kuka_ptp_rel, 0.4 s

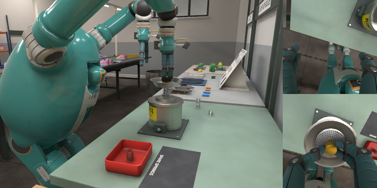R joints 144 55 -104 106 120 -74 154, 447 -73 201, 0 0 -100, 12 -99 0, 17, tips 0 -17 144, 12 17 146, -12 17 146. L joints 148 73 -96 129 -56 81 -10, 340 135 239, -1 0 -100, 0 -100 0, 126, tips 0 75 146, 12 -74 146, -12 -74 146. Torso joints 413. Base. Camera 440 -880 333, -10 97 -24, 99 11 -1

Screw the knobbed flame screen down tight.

R: PTP_REL {A1 -0.61, A2 0.05, A3 0.88, A4 -0.04, A5 -0.53, A6 -0.60, A7 -4.09}
R: GRIP(20.0)
R: SET_thumb({thumb_x 0.0, thumb_y -29.9, thumb_z 15.2})
R: SET_index({index_x 0.0, index_y 24.9, index_z 9.5})
R: SET_middle({middle_x 0.0, middle_y 24.9, middle_z 10.7})
